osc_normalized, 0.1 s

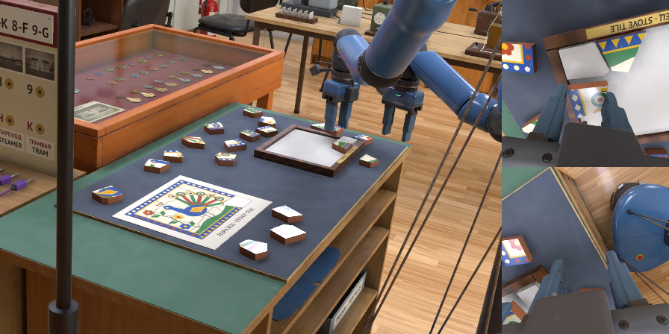R 387 -242 75, 0 0 -100, -100 -2 0, 51. L 525 -161 70, -1 0 -100, 6 100 0, 44. Base. Camera -601 1404 687, 62 -69 -37, -71 -70 10

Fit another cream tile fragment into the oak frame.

[0.000, 0.000, 0.000, 0.000, 0.000, 0.000, -0.08, 0.003, -0.003, -0.014, 0.000, 0.000, -0.008, 0.26, 0.000, 0.000, 0.000]
